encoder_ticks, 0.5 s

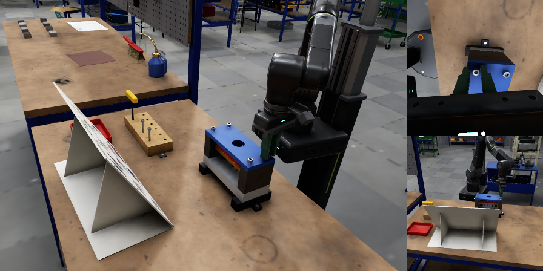R joints -51 33 79 0 69 -57, 432 353 163, 0 0 -100, 95 30 0, 19. Torso joints 457. Base. Camera 881 934 624, -35 -78 -51, -93 37 6
1471,2422,2943,2049,2828,1399,19,457,0,0,2048

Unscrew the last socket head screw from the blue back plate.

1472,2422,2943,2050,2828,2184,19,457,0,0,2048
